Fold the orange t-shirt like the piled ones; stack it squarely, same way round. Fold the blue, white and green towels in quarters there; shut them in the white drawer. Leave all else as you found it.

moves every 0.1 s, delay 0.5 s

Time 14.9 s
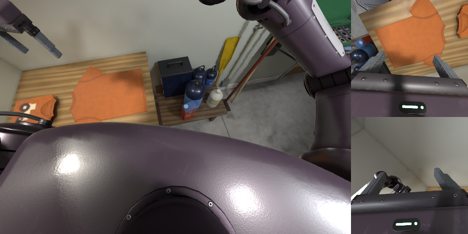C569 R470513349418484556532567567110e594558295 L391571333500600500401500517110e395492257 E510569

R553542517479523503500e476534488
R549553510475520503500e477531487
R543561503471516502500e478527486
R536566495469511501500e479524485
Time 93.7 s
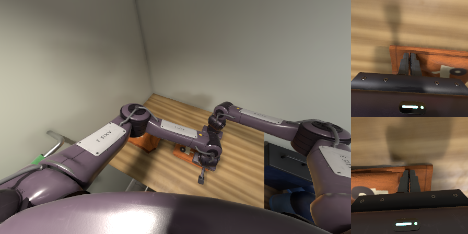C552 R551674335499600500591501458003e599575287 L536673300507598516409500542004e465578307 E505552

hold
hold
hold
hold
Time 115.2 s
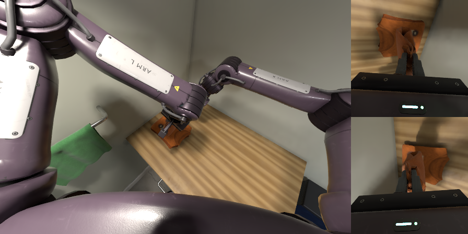C552 R513617363460587531570550449008e597552293 L492617335480588543428457555012e449510302 E505552

R481499517503502503500 L478499519503502503500
R480499518503502504500 L478500520503501503500
R478501519503502504500 L476501521504501504500e483512505
R476503521503502505500 L474503523504502505500e482516506
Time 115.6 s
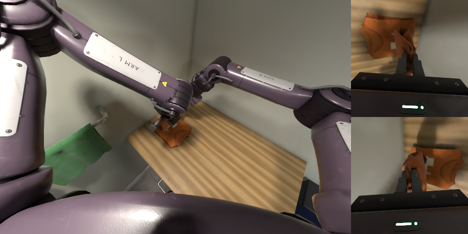C552 R505617370460584536567554449008e590553297 L484617342479586547432453556012e443509302 E505552

R475506521503502505500 L473505524503501505500e485515505
R478507520503502505500 L475507523503501505500e485518506
R484509515503502504500 L481510516503501504500e489519507
R490512508 L488512509e492519507
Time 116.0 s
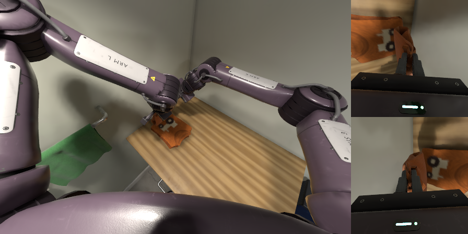C552 R495617379456580541562560449008e580555301 L473617353476583551436447556012e434514304 E505552

R497519501500501500500 L497519502501500500500e493524508
R503527496498501499500 L503527497499500498500e494527508
R508526493497500497500 L507526493497500497500e495527507
R511521490496500496500 L511521490496500496500e496521505
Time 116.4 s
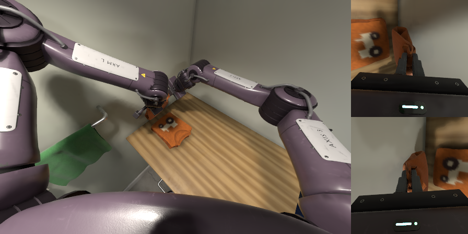C552 R486620388453576544556565449008e572558303 L463620362472579554441441555012e428519305 E505552

R514517485495500495500 L514518485495500495500e501514504
R518515481494500494500 L518515482494500495500
R521514480493500493500 L520514480494500494500
R521514480493500493500 L521514480494500494500
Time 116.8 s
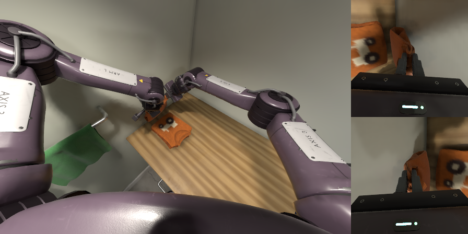C552 R484629390453576545555565448008e567563304 L460629364472579555441441555012e425528308 E505552

R518515482494500493500 L518515482493500494500
R516515484494500493500 L516515484493500494500
R514515485494500493500 L514515485493499494500
R514515485494500494500 L514515486493499494500
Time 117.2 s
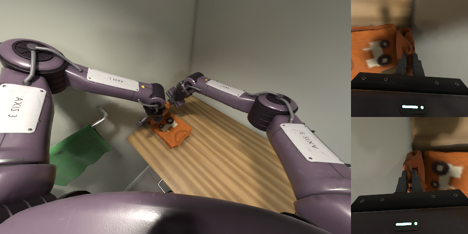C552 R489638384459583538560556443008e568564303 L466638359478585548437450559012e424535310 E505552

R513515486494500494500 L513514486493500494500e500509501
R514514486494500494500 L513514486493500494500e501508501
R513514486494500494500 L513514487493500494500
R512514487494500494500 L512514488493500495500
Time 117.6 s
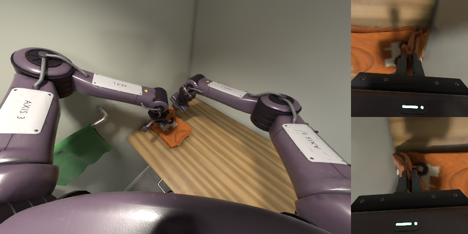C552 R497645377469590530566544438008e569564303 L474645352486591539433462564012e424540311 E505552

R511513488494500494500 L511513489494500495500
R511513489494500494500 L510512489494500495500
R511512489495500494500 L509511489494500496500
R509511489495500495500 L509511490495500496500
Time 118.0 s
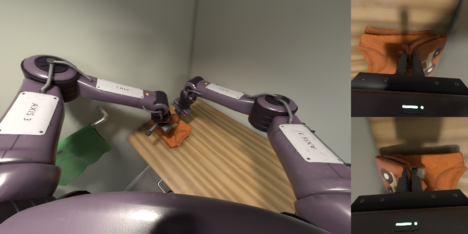C552 R503652371477595522569532435008e568565303 L480652346494595529429475566011e425544312 E505552

R509510490495500495500 L510510490495500496500
R509510491495500496500 L509509492495500497500
R508509491495500496500 L508509492496500497500
R507508492496500496500 L506508493497500497500
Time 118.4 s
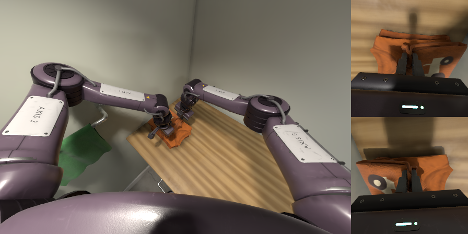C552 R509659366486598512572518433008e563566303 L485659341502598519428488568011e425549312 E505552

R506505493 L503505495
L502503496498500500500
L502503496498500500500
hold
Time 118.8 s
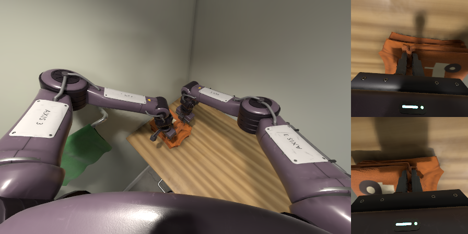C552 R512663363492600506572510432008e559568303 L489663338506599512427496569011e425553312 E505552

hold
hold
hold
hold
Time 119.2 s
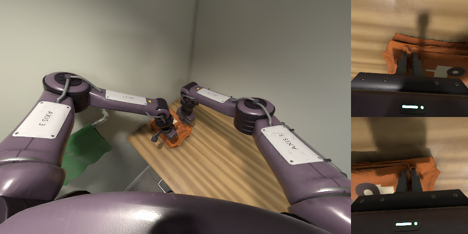C552 R513665363495600503573506431008e557568304 L491665337508599510427499568011e426554313 E505552

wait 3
R505503495499500499510 L502502495499500500510
R506502494499500499512 L503501494499500500511
R507502493 L504502494
R507502493499500499518 L504502494499501500518
R505501495 L503500496
R503499496500500500507 L502499497500500500506
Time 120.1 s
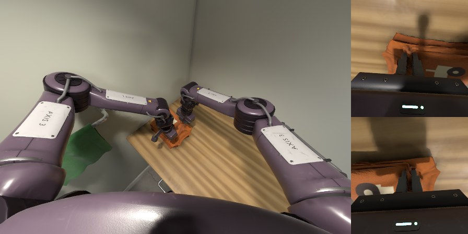C552 R513665362494600503573506432008e557568304 L491665337508599510427499568011e426554312 E505552

R503500495 L502500497
R503500495500500500506 L503500496500500500506
R504500496 L503500496
R503499496500500500506 L503500497500500500506e505500501
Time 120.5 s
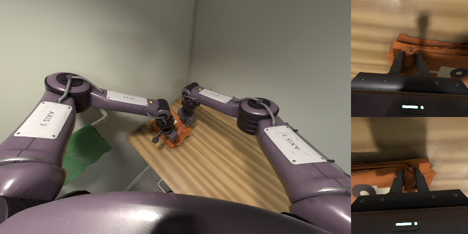C552 R515665361495600502573505431026e559568303 L492665335508599509427500569029e426555312 E505552

R503499496 L503500496e505499501
R503500496500500500506 L503500496500500500507
R503500495 L503500496
R503499496500500500507 L502500497500500500506
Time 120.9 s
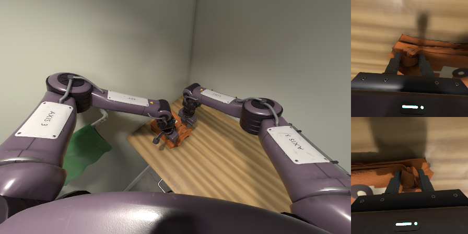C552 R516665359495600502573505431039e562568303 L493665334509599509427500569041e427555313 E505552

R503499496 L503500496
R503499496
L502500497
hold
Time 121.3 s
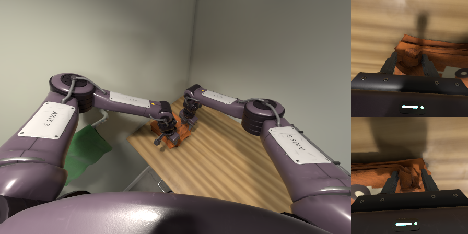C552 R517666358495600502573505431051e563569303 L494666333509599509427500569054e428555313 E505552

hold
hold
hold
hold
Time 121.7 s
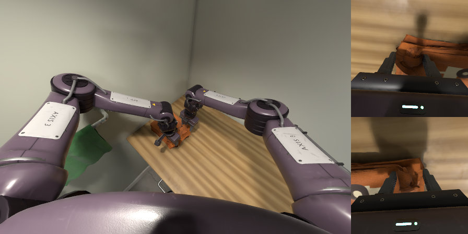C552 R518666357495600502573505431058e566569303 L495666332508599509427500569060e428556313 E505552

R502500497
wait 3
R501490498500500499500 L501490500
R501481498499500498486 L501482501499500500488
R498485501498500498500 L499485503
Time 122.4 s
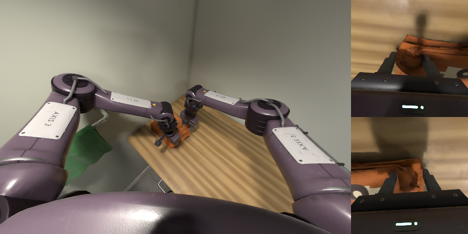C552 R519666357495600502573505431058e566569303 L495666332509599509427500569060e428556313 E505552

R493493504498500499474 L495493506500500500476
R492497506498500498500 L493497507
R492497506 L493498506
R495497503 L496499503
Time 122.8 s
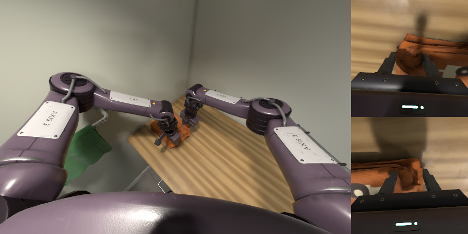C552 R519663357496600502573505431058e567568302 L495663332509599509428500569060e428555313 E505552

R500499499
R502504497 L501504499
R502509497 L501508499
R501511498 L501511499
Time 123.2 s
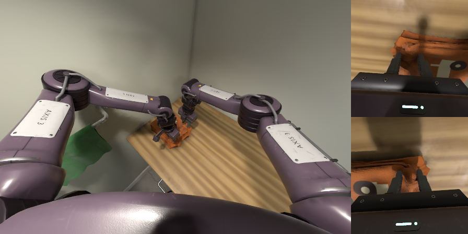C552 R516660360498600499573500431032e559566304 L493660335509599508428501569036e426552312 E505552

R500511499 L500511499e508504502
R499511498e488507500 L500510499e507504502
R501510498 L500509499
R501505498 L500506498
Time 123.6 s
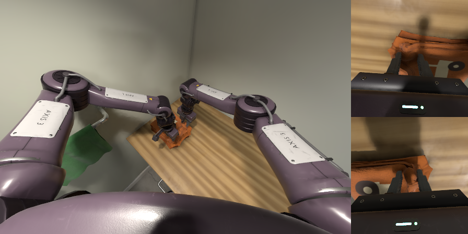C552 R515662360499600499573500431032e556566304 L493662335509599508428501569036e425553312 E505552

hold
R501504498499500500497
R501504498499500500509
R501504498500500499490 L499504499
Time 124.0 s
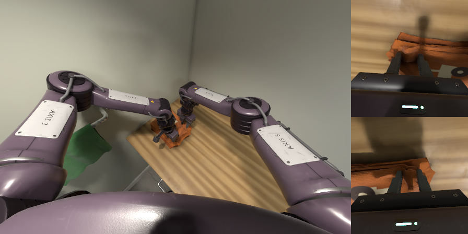C552 R515666361499600499573500431032e554568303 L493665336509599508428501569036e427554313 E505552

hold
hold
hold
R501504497499500500504
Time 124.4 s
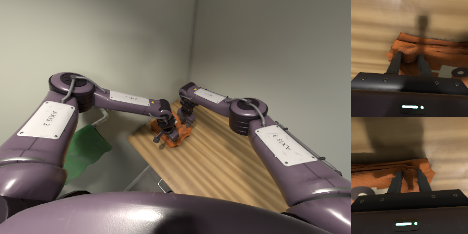C552 R515666361498600499573501431032e552569304 L493666336509599509428500569036e428555314 E505552

hold
hold
hold
R501503498
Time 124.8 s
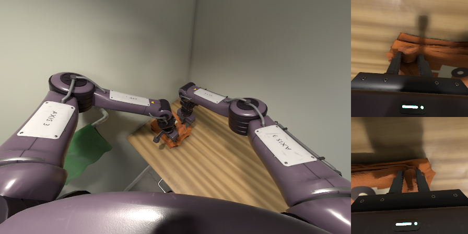C552 R515666362499600499573501431024e552569304 L493666336509599509428500569036e428555314 E505552

hold
hold
hold
R501504497503500502497 L500503499502500502500
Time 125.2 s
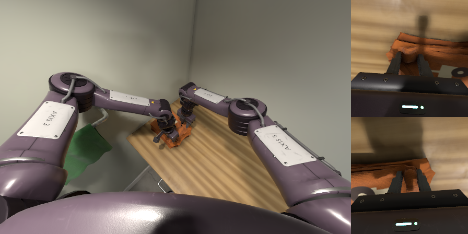C552 R515666361499600499573500432031e552569304 L493666336509599509428500569036e428555314 E505552

R502503497505500505503 L500502499503500504506
R503502496 L501502498502500503500
R503502496501500501509 L502503497501499501511
R503502495 L501502496
R503501495500501500506 L501502496499500500511
R503501496 L501502497
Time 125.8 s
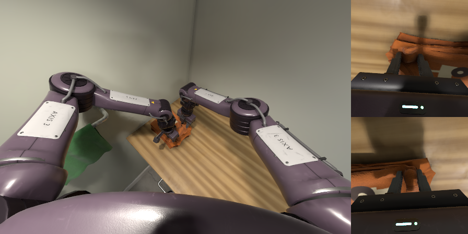C552 R516666361497600501573503432032e556569304 L493666336507599511428498569036e429555314 E505552

R503502496499500499506 L502501497500500500505
R504502496 L502501497
R503501496500500500506 L501502497499500499504
R504501495 L502502496
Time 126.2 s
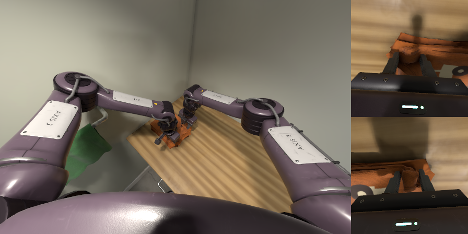C552 R516666360494600504573508432041e563569303 L493666335505599513427495568047e430555314 E505552

R504501496499500500506 L502501497500500500505
R504502496499500499500 L502502496
R503501496500500499506 L502502496499500500505
R504501495 L502501496
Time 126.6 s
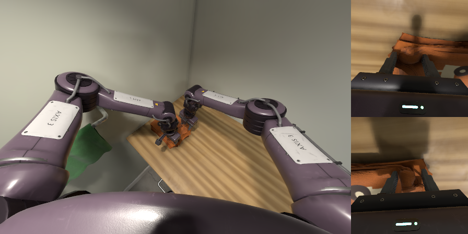C552 R517666359494600504572507431052e564569303 L494666335504599513427494569057e431555314 E505552

R503501496 L502501497
hold
R502501497499500499500
hold
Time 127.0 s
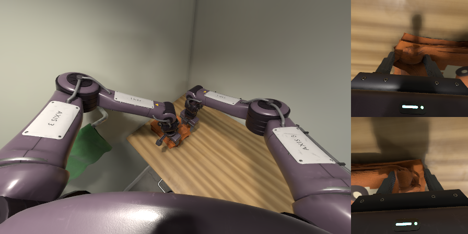C552 R518667358494600504572507431064e566569303 L495666334505599513427495569065e431555314 E505552

hold
R503493499 L499494497500500499500
R502485501 L498486498500500498500
R501480502499500499500 L497481499500500498500
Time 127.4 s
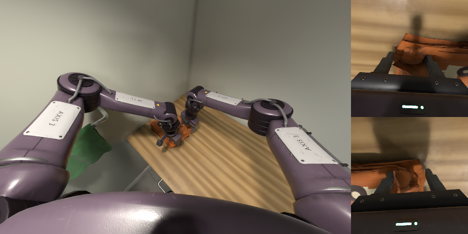C552 R519667357494600504573507432070e568568302 L496666333505599512427495569071e432555314 E505552

R501479503499500499483 L496480499500500498483
R504479508500500500500 L491480497501500498500e486487497
R508479514501500501466 L486480496501500498466e480485494
R511479517502500500500 L484479495501500497500e476487492
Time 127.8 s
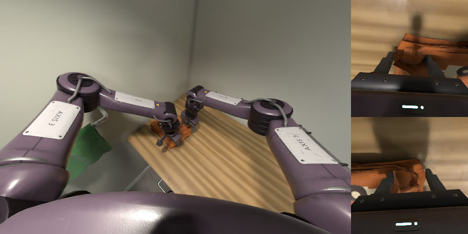C552 R519665357494600503573507432070e568568302 L495665333505599512427495569070e431555313 E505552

R511479517502500500460 L484479495501500497460
R510478517502500501461 L485479496501500497463
R509480515 L486482495501500497500
R506488508501500500500 L492488497
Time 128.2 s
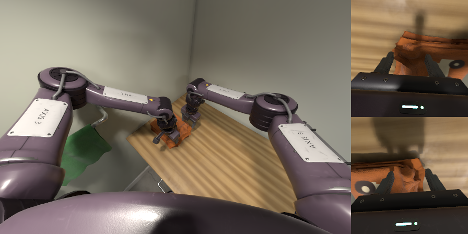C552 R520657360495600503573506432070e568563303 L493657332508599513427497569070e425550312 E505552

R502496501
hold
L501500498
R500501497500500500493 L500501500500500500495
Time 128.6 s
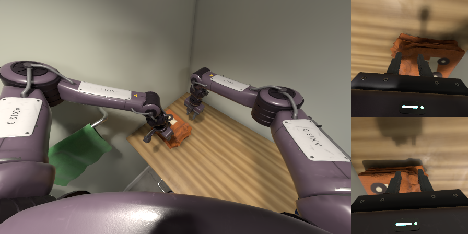C552 R525648368494600505573508432030e567558304 L486648331513598515427499568029e413544307 E505552

R490508494 L497508512503500502500
R480516491499500500489 L494515524506500505491
R477520491 L492518529508500506500e518506509
R477521491499500500490 L493518530508500505494e517506508
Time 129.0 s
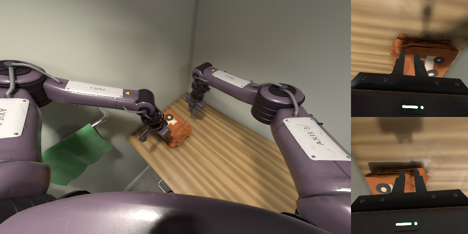C552 R526645371494600506573509432020e566557305 L484645330514598515427500569020e409543306 E505552

R477520490 L494517530508501505500
R478518490499500500500 L494516527507501505500
R487514492 L496514516504500504500
R496511495499500499500 L499513505
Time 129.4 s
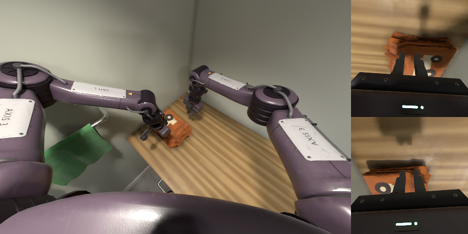C552 R521648370494600505573508432010e563559305 L482648336511598519427494568015e412545307 E505552

R501510496 L500512501501500500500
R501510495499500499500 L500512501
R502510496 L501511501
R500509496 L500511500
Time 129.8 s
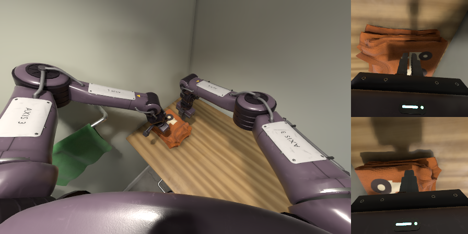C552 R511657366494600503573507431000e553564304 L479656349503595530429481568008e418547310 E505552

R501505496500500499500 L500506500
R502501496
L500503500
hold
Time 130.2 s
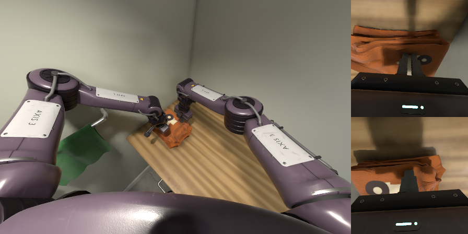C552 R510663365496600502573504431000e546568303 L479663352502595531429479567008e420552311 E505552

hold
hold
R504499495
R506498494
